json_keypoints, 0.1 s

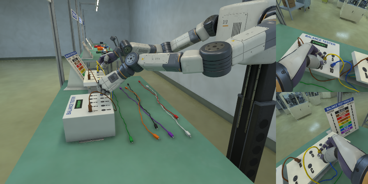R 763 -378 203, 58 44 -69, 57 -82 -5, 1, tips 15 34 124, 16 56 125, 7 44 64, -10 43 57, -21 42 52. L 758 -64 154, 26 -65 -71, -86 -49 14, 0, tips 16 -38 125, 18 -58 127, 7 -45 62, -10 -43 56, -22 -41 51. Camera 781 760 421, -22 -92 -33, -97 24 0
{"right": {"points": [693.4, -431.5, 285.2, 756.5, -369.5, 203.4, 768.8, -387.0, 202.4], "thumb": [15.1, 33.8, 124.0], "index": [16.0, 56.2, 125.4], "middle": [6.7, 44.4, 63.9], "ring": [-10.0, 43.0, 57.2], "little": [-21.4, 41.7, 52.0]}, "left": {"points": [727.0, 14.6, 239.7, 749.7, -68.7, 155.7, 766.9, -58.9, 153.0], "thumb": [15.6, -37.5, 125.2], "index": [18.0, -58.4, 126.9], "middle": [6.7, -44.7, 62.3], "ring": [-9.9, -42.5, 56.1], "little": [-21.7, -41.5, 50.9]}}

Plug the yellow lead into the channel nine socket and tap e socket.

{"right": {"points": [693.6, -431.2, 284.8, 757.0, -369.7, 202.9, 768.5, -386.1, 202.0], "thumb": [16.2, 41.2, 121.9], "index": [17.0, 48.5, 122.7], "middle": [6.7, 44.3, 63.9], "ring": [-10.3, 42.5, 56.7], "little": [-21.0, 41.7, 52.1]}, "left": {"points": [726.7, 14.2, 239.9, 749.4, -69.0, 155.9, 766.6, -59.2, 153.2], "thumb": [20.3, -57.7, 118.1], "index": [19.4, -37.5, 118.9], "middle": [6.7, -44.8, 62.2], "ring": [-10.0, -42.7, 55.8], "little": [-21.4, -41.5, 50.8]}}
